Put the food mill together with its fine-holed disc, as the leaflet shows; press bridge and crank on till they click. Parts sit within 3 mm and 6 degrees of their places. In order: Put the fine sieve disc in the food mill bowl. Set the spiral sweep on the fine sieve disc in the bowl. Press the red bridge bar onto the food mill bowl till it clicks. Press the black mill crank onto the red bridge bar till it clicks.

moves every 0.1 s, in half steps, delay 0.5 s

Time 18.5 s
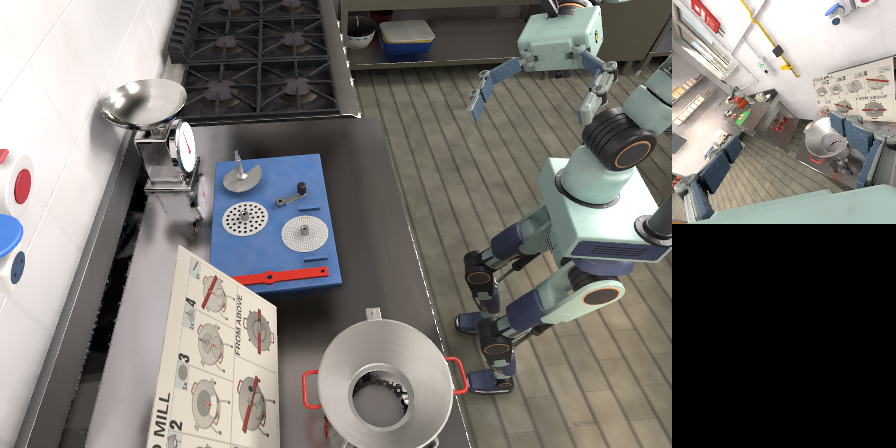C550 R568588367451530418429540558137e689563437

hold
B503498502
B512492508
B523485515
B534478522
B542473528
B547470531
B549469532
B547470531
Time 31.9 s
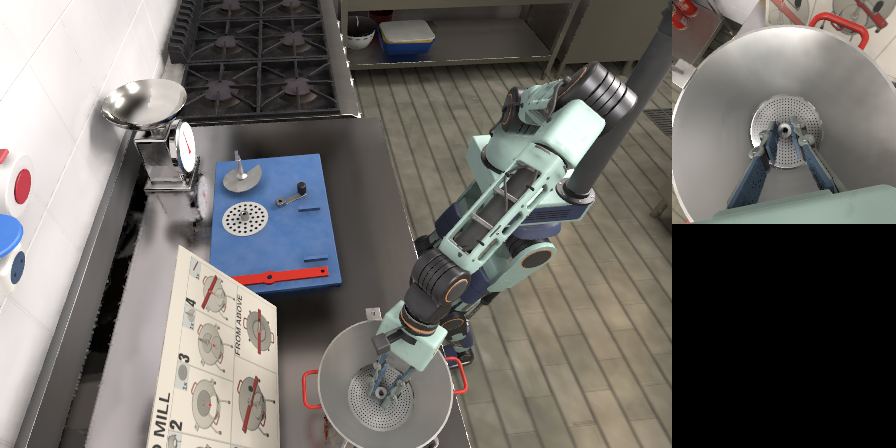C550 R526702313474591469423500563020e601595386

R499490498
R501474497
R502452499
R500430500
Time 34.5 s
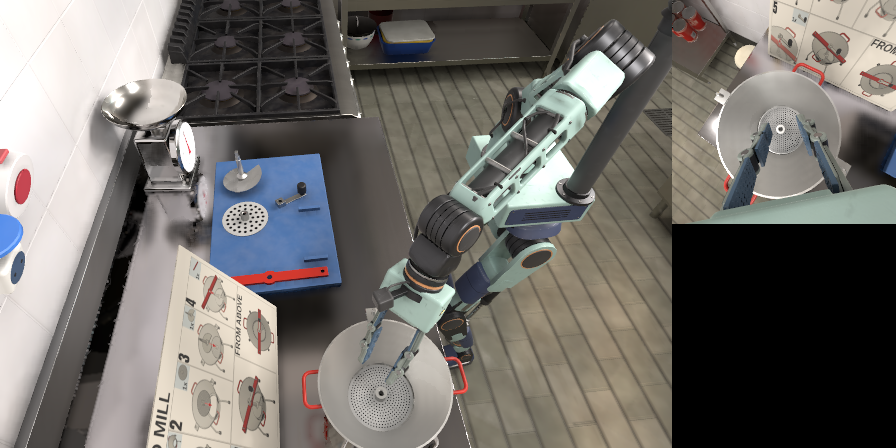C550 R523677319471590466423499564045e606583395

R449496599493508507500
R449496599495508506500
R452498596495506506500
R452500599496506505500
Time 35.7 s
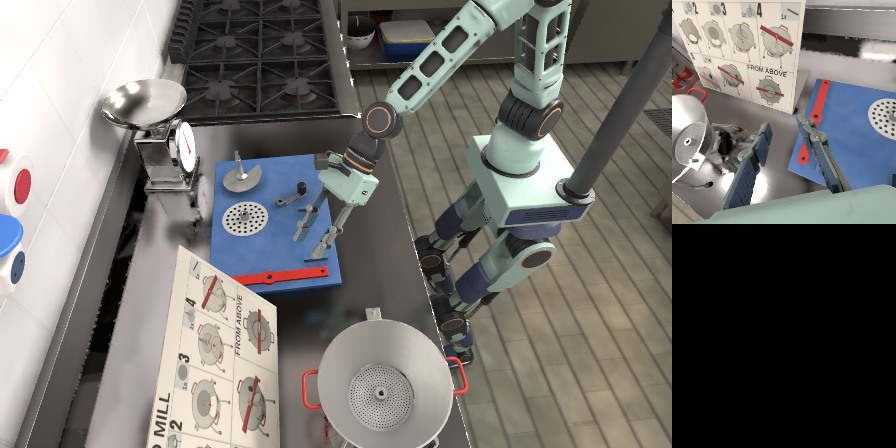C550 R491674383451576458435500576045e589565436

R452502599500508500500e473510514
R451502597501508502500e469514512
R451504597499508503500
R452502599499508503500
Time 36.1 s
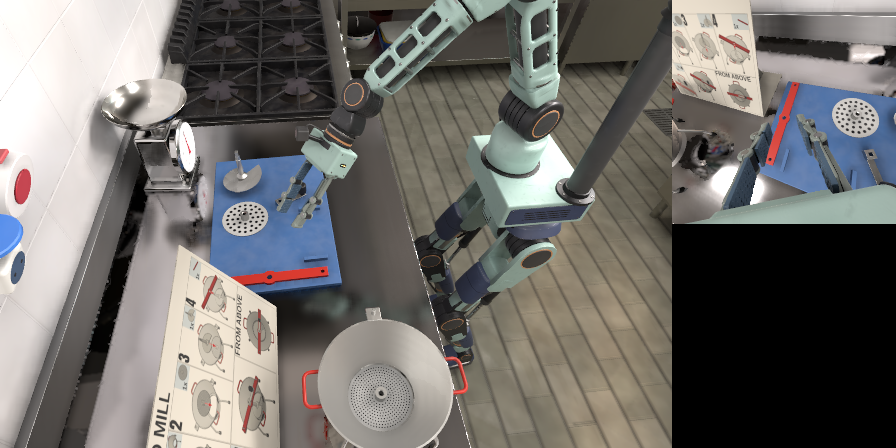C550 R480675404448576461439500580045e584566443

R451500597498508501500
R452502596500508500500
R452504596501508502500
R452504596499508503500
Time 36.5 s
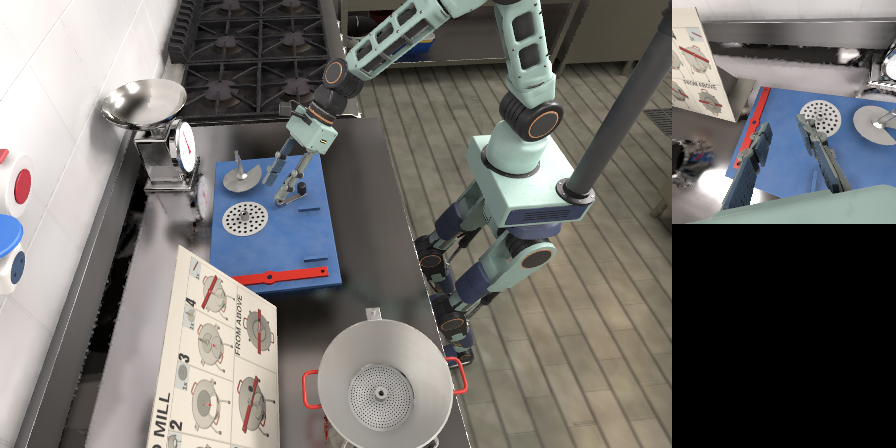C550 R469675425445575463444500583045e578568447

R451508597499508503500
R453518593499508503500
R462544575502508503500
R473566553502508503500
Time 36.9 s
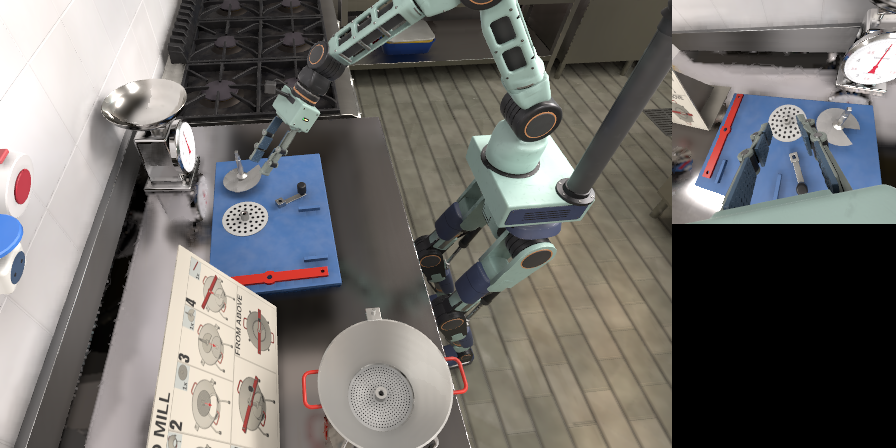C550 R459676446443575466449500586045e569573452

R487564526502506503500
R497546509502502503500
R503526501
hold
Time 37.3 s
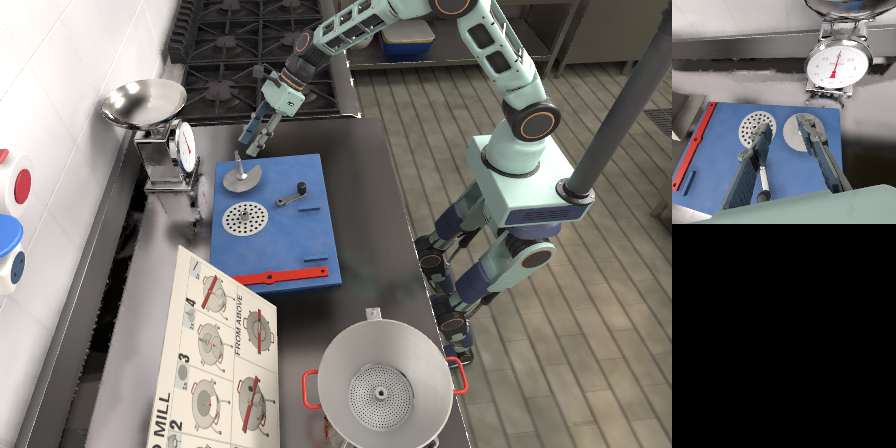C550 R448679467440574469453499588045e560580459

R500500500
hold
hold
hold
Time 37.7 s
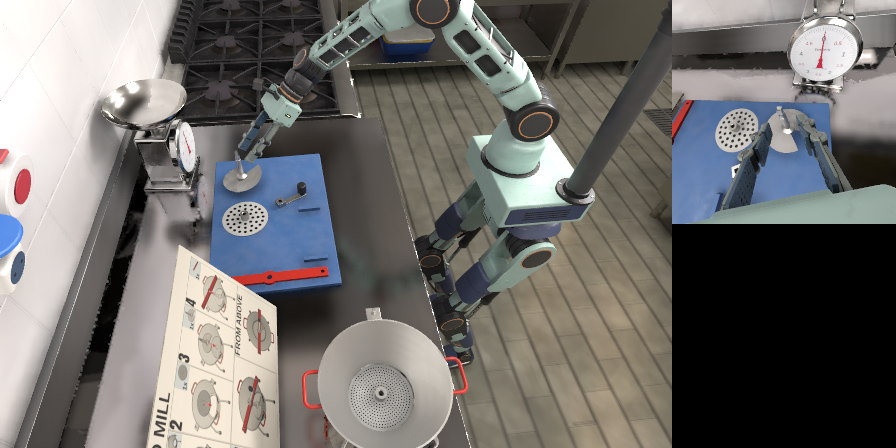C550 R446691472438573471456497590045e553587463

R488512494500502500500
R476524490
R471532486e474530491
R475528488e477528492
R480522489
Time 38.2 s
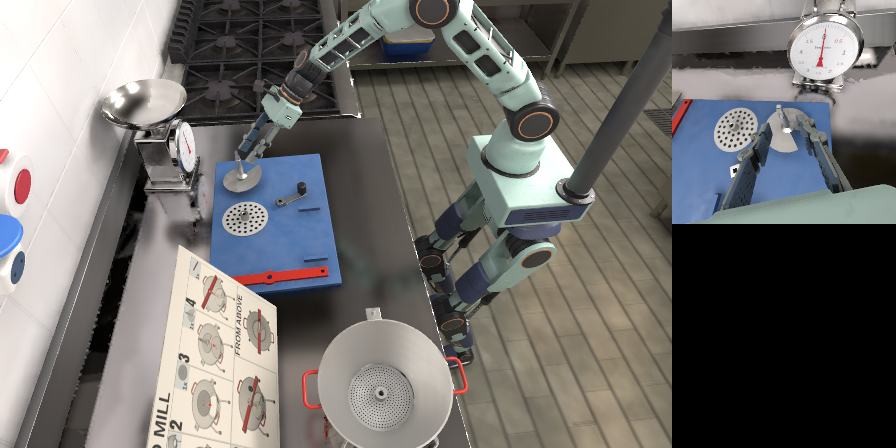C550 R446691472438573472456497590045e553587464

R485516493
R491508497
hold
R500500500
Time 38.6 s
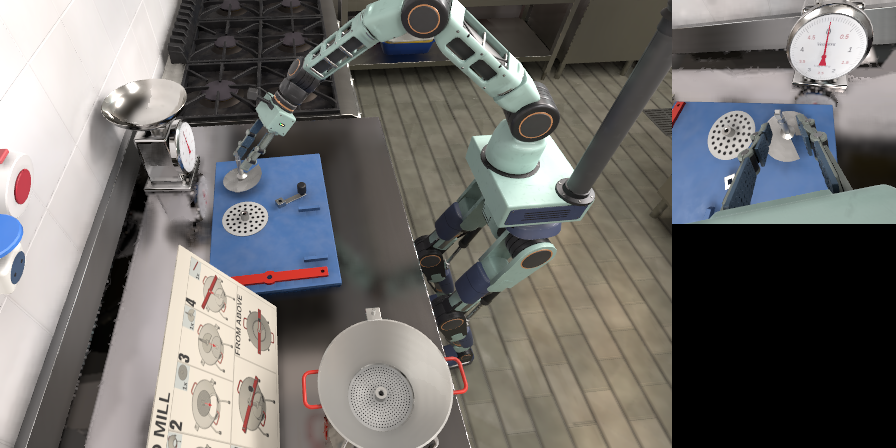C550 R441696470438573472457497590045e549591463

R500500500500500500460
R500500500500500500460
R501500502500500500460
R501500502500500500463
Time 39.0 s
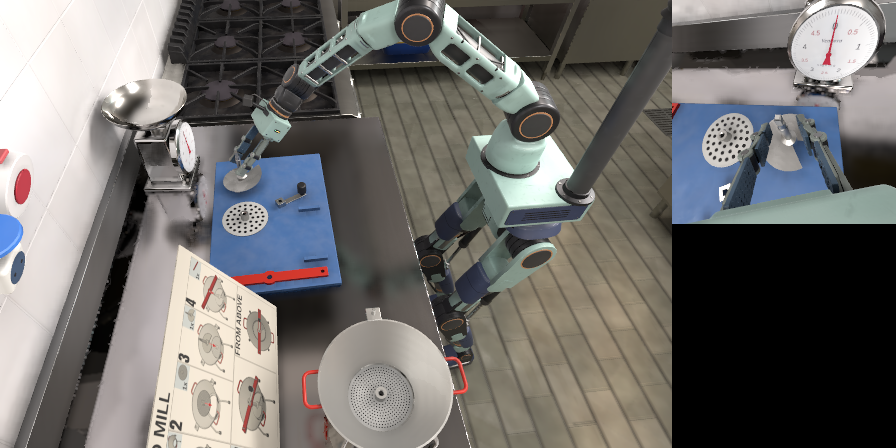C550 R438699468437573472457497590045e546595462

R500500500
hold
hold
hold
R500496500
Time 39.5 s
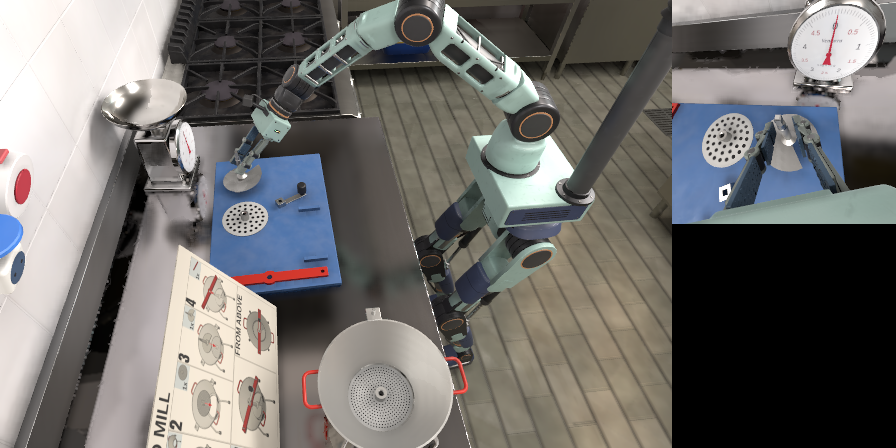C550 R438699469437573472457497590025e546595462

R500482500
R500464500
R500458500
R500464500
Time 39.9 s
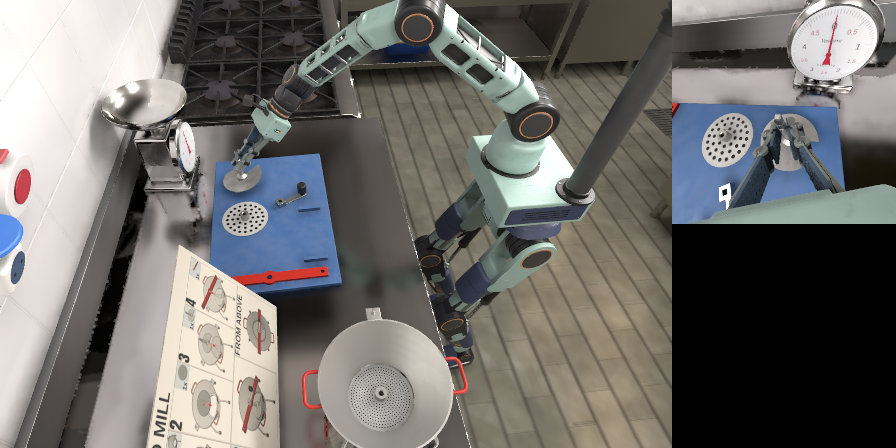C550 R438699469437573472457497590012e546595462

R499478498
hold
R500498500
hold
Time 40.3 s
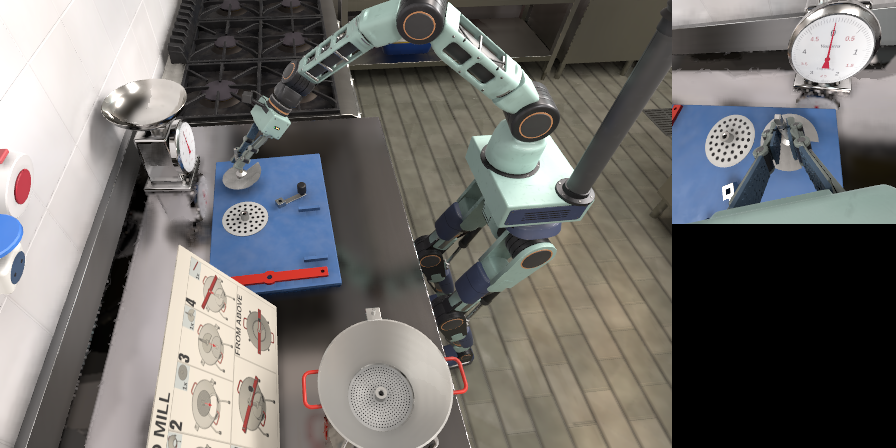C550 R438696469438573472457497590012e548593461

hold
hold
R500500500
Re503496515
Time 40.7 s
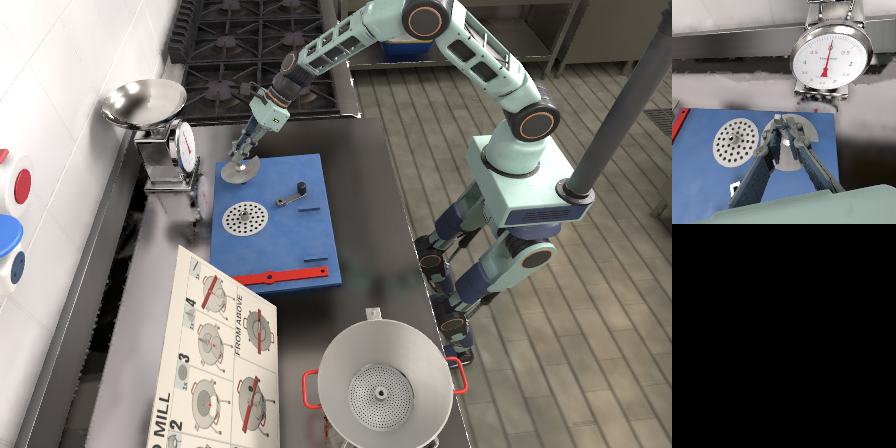C550 R438691468438573472457497590012e549591460

Re505494525
R503496498
R514492478498500501500e515484504
R525488456e524472493
R537482433
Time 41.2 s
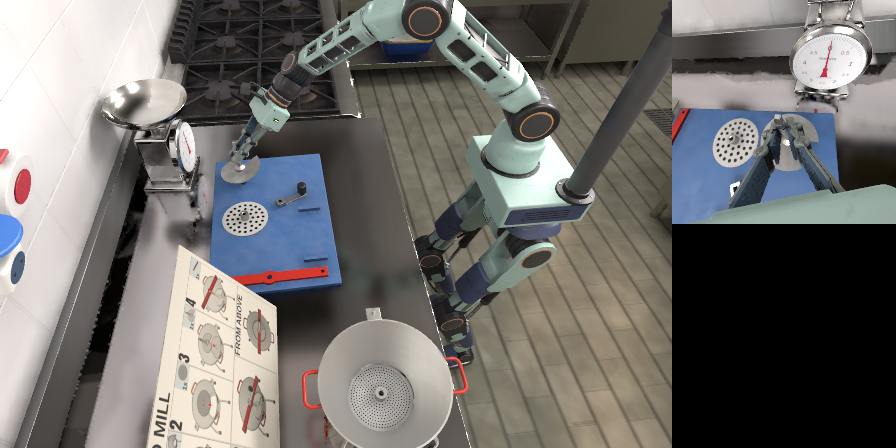C550 R438691468438573472457497590012e549591460

R547478417
R552478410499502498500
R553476408
R551476409497500499500
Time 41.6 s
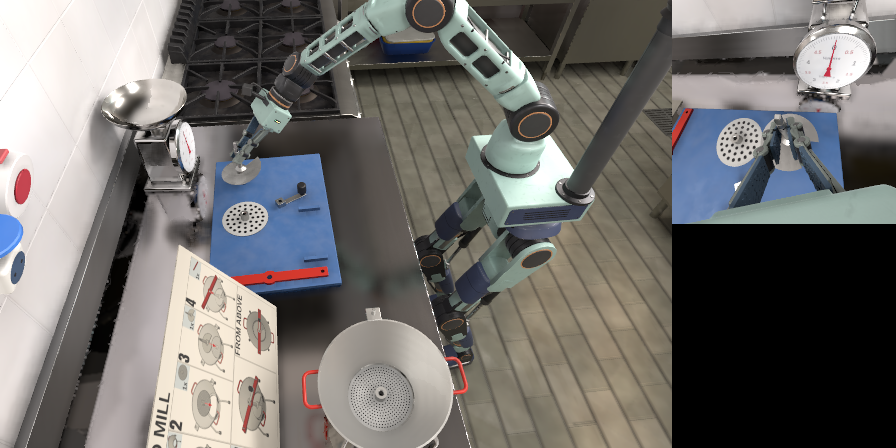C550 R440690465437572472457498590012e551589464

R551476409
R551476411
R551476409
R553476408497500499500
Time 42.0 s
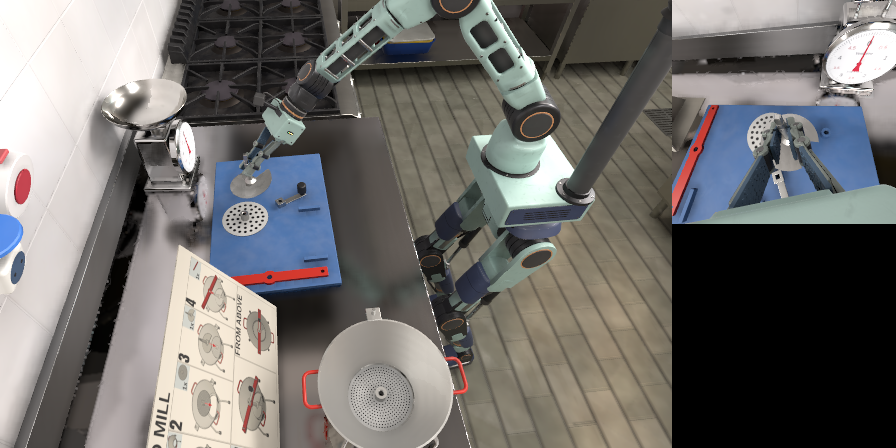C550 R450685448437572473458498591012e560580458

R553476408
R551476409
R551476409
R551476409e529488497
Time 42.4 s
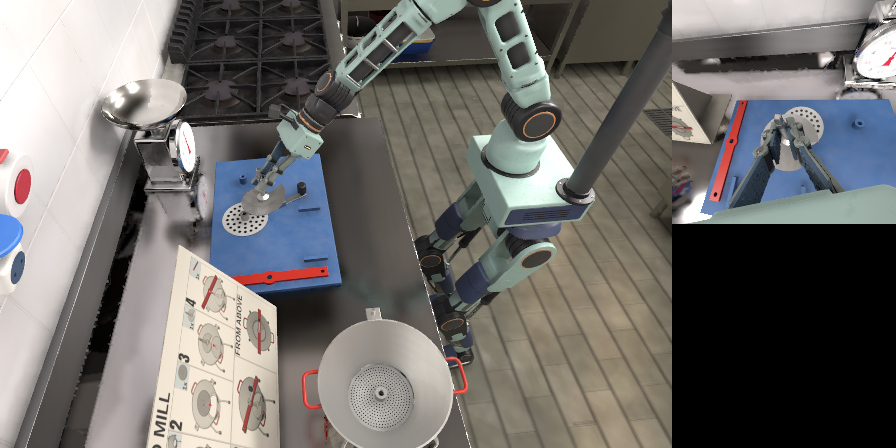C550 R461680428437572472458498591012e570572453

R551476409e522490507
R551476411e519492499
R552476410497500499500e521494488
R551474409e519496482
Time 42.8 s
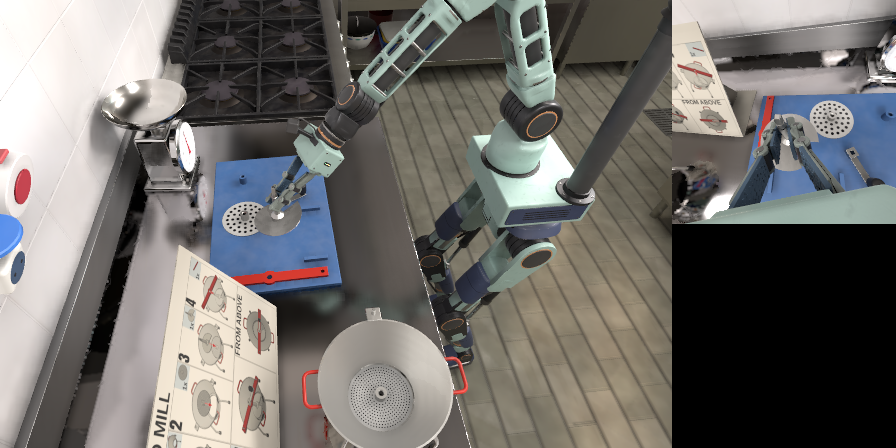C550 R473675408437572472458499591012e579567448

R551474411e515498480
R551474409e515498475
R550474407498500501500
R553474408
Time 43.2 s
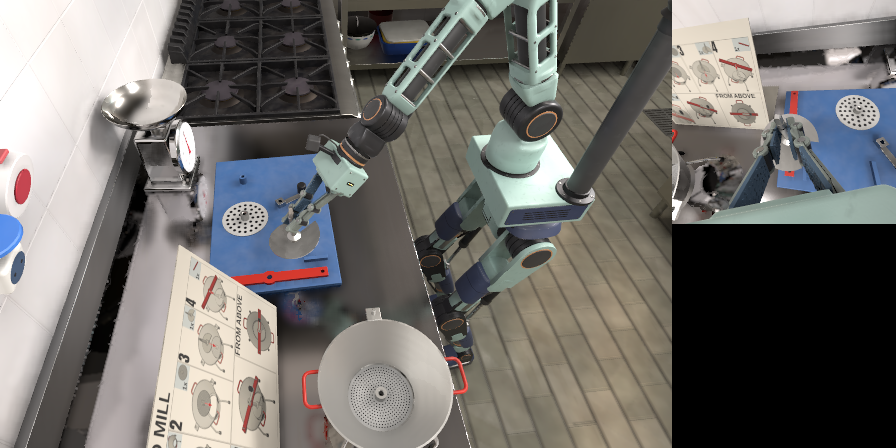C550 R483670391437572472459499591012e585565447

R549474410
R551474411
R551476409498500501500
R553478408
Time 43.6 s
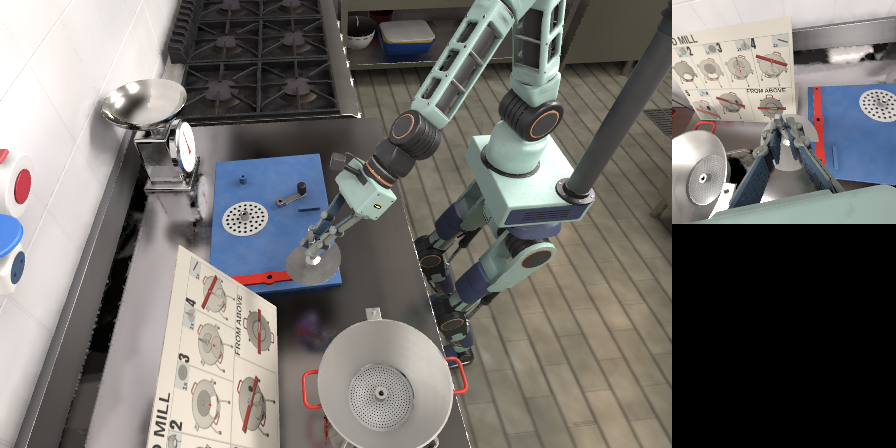C550 R495664368437572471459500591012e589564442

R551488409
R549508410
R547532417
R541556425498500501500
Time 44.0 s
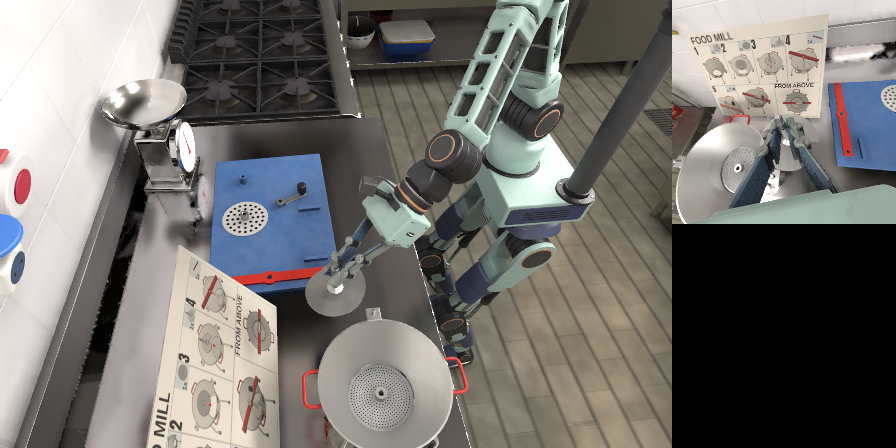C550 R505659351436572472459500591012e589565436

R536572436
R531578447
R525574459
R516560477501500502500
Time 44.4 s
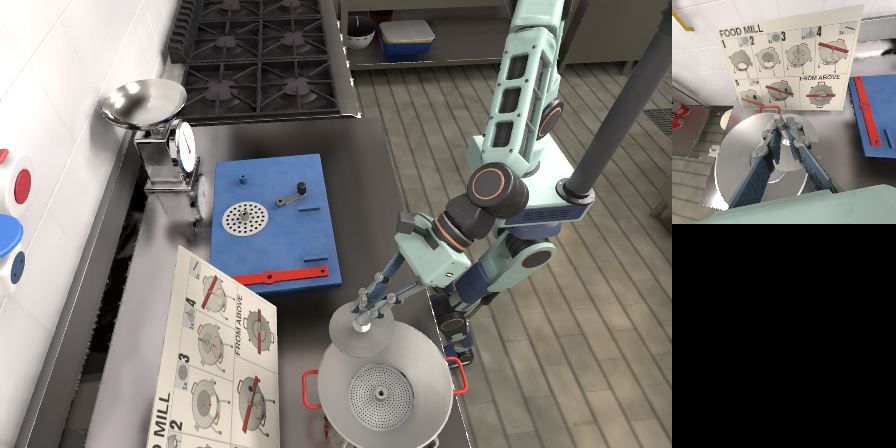C550 R518659329436571472460500592012e587569426

R506542491
R502520499
hold
hold
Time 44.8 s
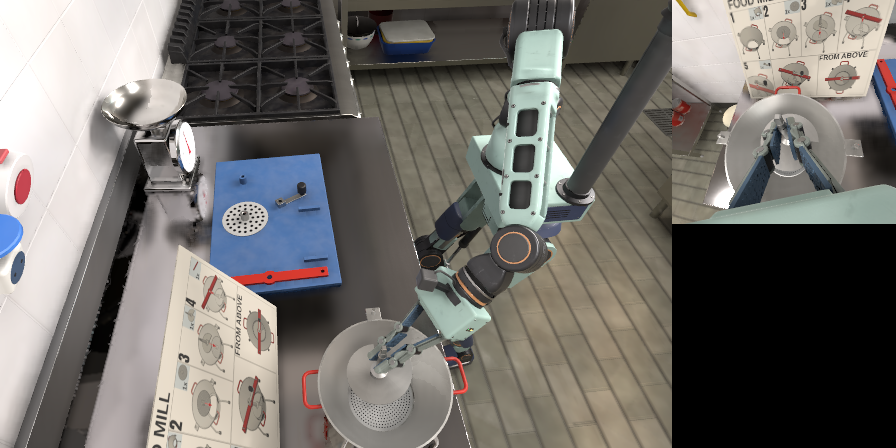C550 R525674316435571472460500592012e584578411

hold
hold
R500498500
R500496500
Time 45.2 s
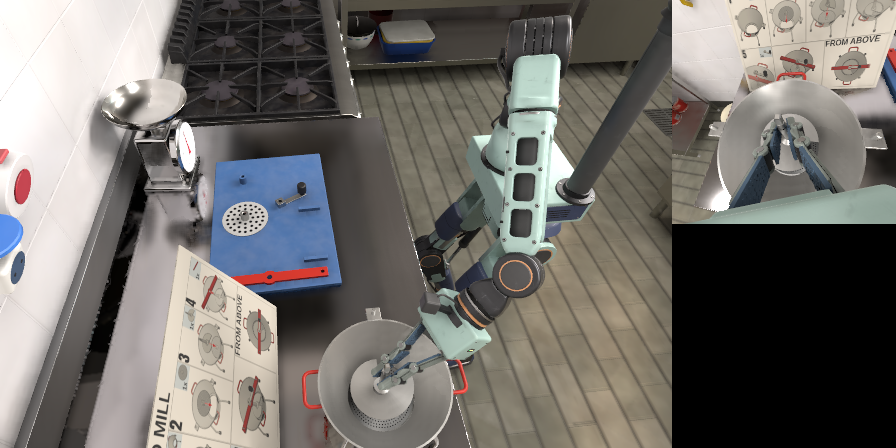C550 R527682314435571472460499592012e583583405

hold
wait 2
R502506499
R502512499499498498500
R501512497
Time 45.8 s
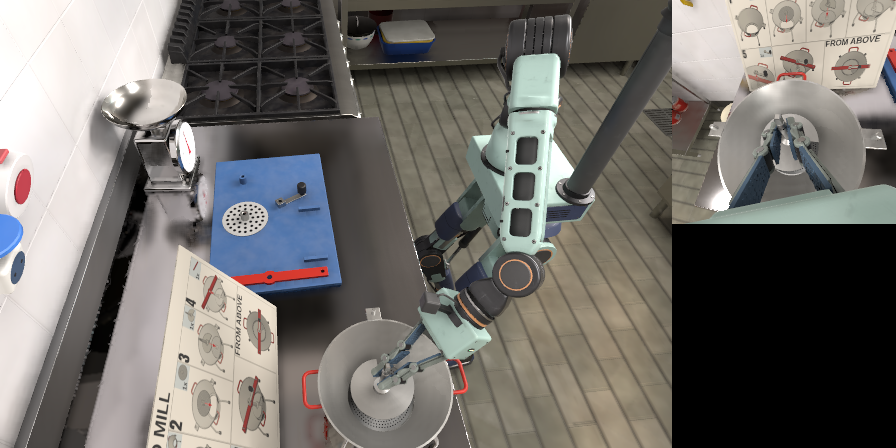C550 R527682314435571472460499592012e583583405

R500510500
R502510499
R500514500
R500516500
R500518500
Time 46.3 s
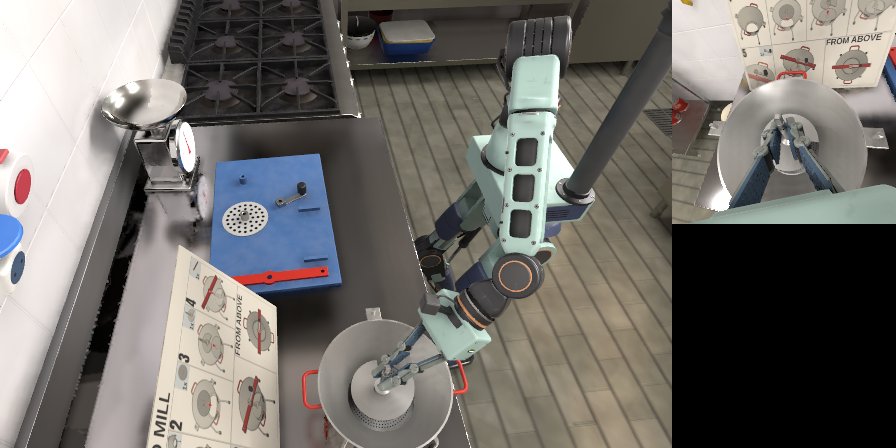C550 R527683313435571472460500591012e583584405

R500518500
R501516502
R501510502
hold
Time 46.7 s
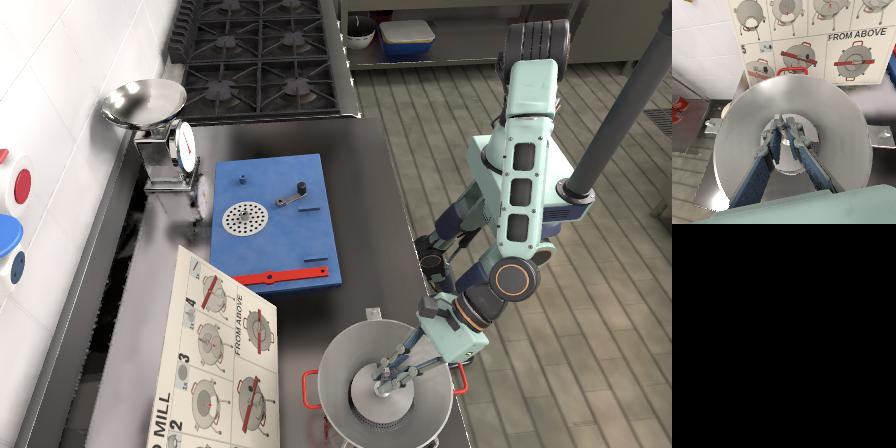C550 R527686313436571471459500591012e582585404

hold
R500502500500500500530
hold
hold
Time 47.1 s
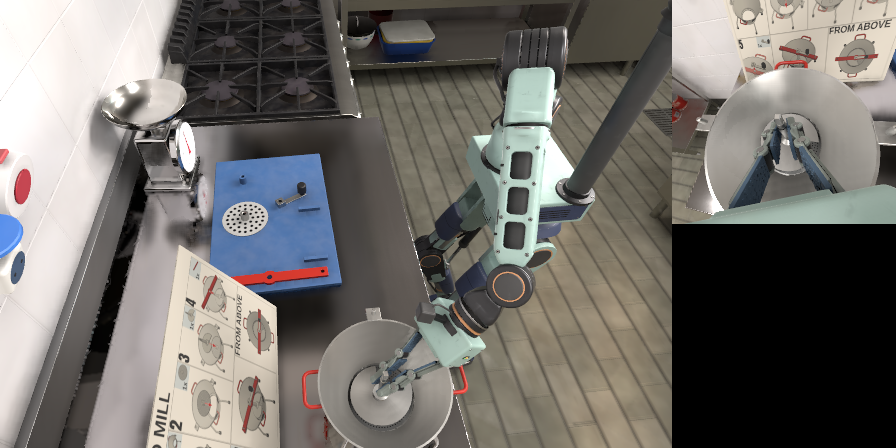C550 R527690313436571471459500591012e582587402

hold
hold
hold
R507490503
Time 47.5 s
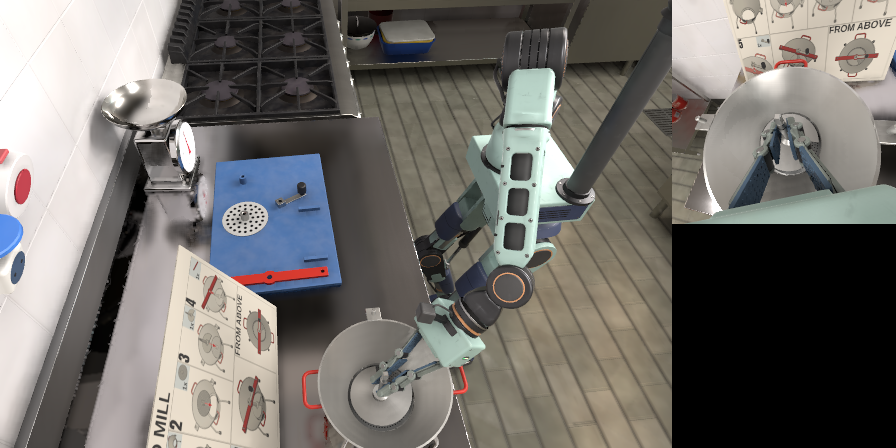C550 R527690313436571471459500591015e582587402

R516472506
R527452511
R532438514
R532440514
